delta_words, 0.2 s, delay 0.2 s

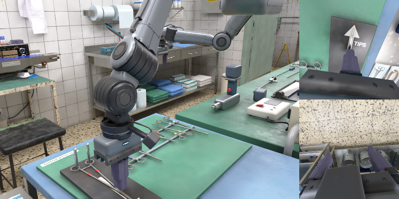R 60 305 1583, 0 100 0, 62 0 79, 94. L -71 363 503, 0 100 0, -70 0 -71, 0. Base. Camera 1278, 0 31 95, 100 1 0

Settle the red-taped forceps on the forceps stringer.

R right 0 L right 0 open 20 B500500500
